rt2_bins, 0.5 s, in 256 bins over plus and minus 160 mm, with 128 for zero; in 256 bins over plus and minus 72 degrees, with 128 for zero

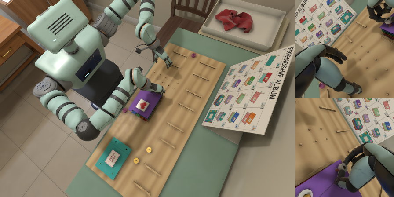R 549 76 847, 0 0 -100, 94 34 0, 6, tips 15 25 90, 16 51 91, 5 38 53. L 493 229 893, 0 0 -100, -100 0 0, 64, tips 13 -1 105, 18 -77 106, 4 -78 105. Base. Camera 739 -164 1551, -29 24 -93, 84 53 -13

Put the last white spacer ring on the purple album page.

0 129 128 120 126 133 128 255 129 129 128 128 128 128 128 128 127 128 128 128 128 128 128 51 128 128 128 128 128 128 128 128 128 128 128 128
